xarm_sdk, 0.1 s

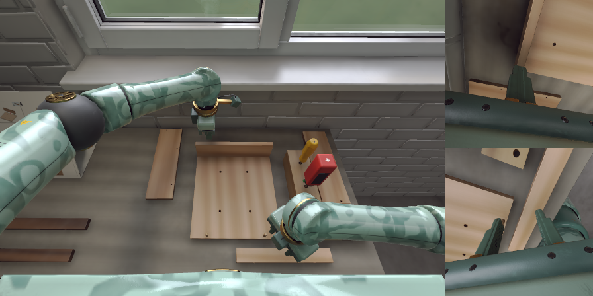R 230 -158 69, 0 0 -100, -85 -52 0, 53. L 543 44 130, 1 0 -100, -100 0 -1, 0. Base. Head 0 55. Camera 119 0 664, 57 0 -82, 0 -100 0
right.set_servo_cartesian([230.0, -158.3, 69.2, -179.9, 0.1, -58.7])
right.set_gripper_position(411)
left.set_servo_cartesian([542.8, 44.4, 129.7, -179.3, -0.2, -89.8])
left.set_gripper_position(0)
base.move(0.0, 0.0, 0.0)
head.move(0.0, 55.0)

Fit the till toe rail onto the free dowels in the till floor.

right.set_servo_cartesian([220.2, -171.8, 69.4, -180.1, 0.2, -70.2])
left.set_servo_cartesian([542.7, 44.2, 129.7, -179.3, -0.2, -89.8])
base.move(-0.1, 0.0, 0.0)
head.move(-0.1, 55.0)
